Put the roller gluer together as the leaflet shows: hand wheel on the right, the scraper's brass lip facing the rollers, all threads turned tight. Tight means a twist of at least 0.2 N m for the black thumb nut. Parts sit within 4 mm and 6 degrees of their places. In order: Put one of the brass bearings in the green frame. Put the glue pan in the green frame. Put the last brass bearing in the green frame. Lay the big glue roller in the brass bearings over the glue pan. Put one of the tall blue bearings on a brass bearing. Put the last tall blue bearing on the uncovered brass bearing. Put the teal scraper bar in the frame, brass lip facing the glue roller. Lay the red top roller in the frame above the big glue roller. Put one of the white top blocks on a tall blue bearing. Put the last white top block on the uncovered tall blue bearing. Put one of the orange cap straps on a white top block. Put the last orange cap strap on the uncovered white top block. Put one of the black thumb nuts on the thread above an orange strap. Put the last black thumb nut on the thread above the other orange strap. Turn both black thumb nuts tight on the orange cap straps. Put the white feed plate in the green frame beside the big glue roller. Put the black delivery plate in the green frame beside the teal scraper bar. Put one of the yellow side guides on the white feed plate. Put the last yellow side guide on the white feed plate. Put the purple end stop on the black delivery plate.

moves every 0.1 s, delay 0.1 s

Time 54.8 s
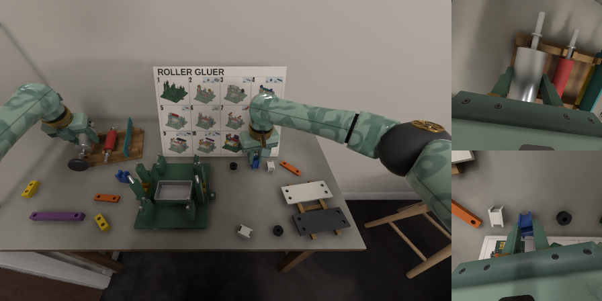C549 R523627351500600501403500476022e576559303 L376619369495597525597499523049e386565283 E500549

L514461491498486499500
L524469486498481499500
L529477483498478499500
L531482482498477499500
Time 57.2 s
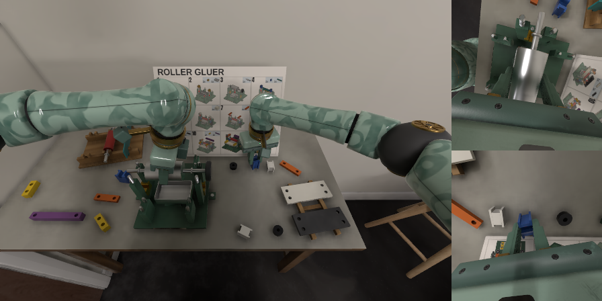C549 R523626351500600501403500476022e576559303 L459604322475597500500500600049e404545301 E500549

L500526499
L500518499
L500508499
L501501499
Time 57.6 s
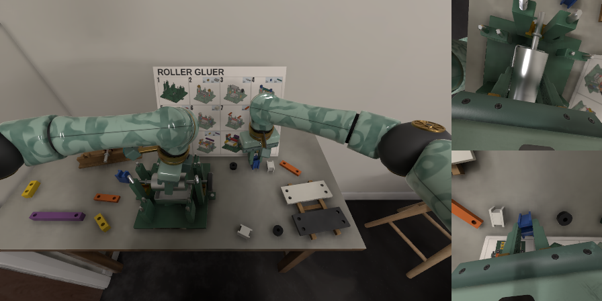C549 R523626351500600501403500476022e576559303 L459615322475597501501500600049e405555300 E500549

hold
hold
L500502500
L500506499
L500507499
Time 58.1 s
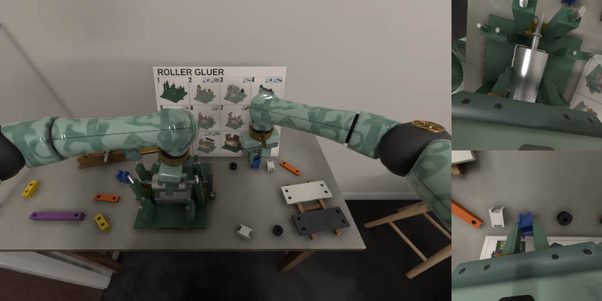C549 R523627351500600501403500476022e576559303 L459616322475597501501499600049e405556299 E500549

L500506499
L501506499
L501505499
L500503500
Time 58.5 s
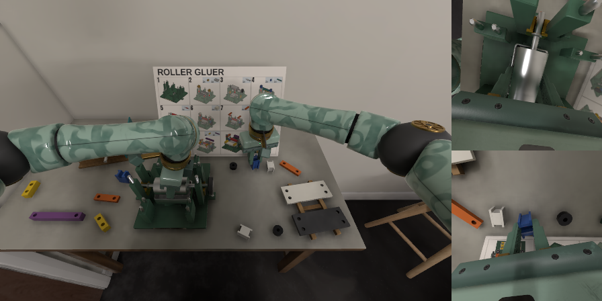C549 R523627351500600501403500476022e576559303 L459620322475597501501499600049e405559299 E500549

L500501500
hold
hold
L500498499
hold
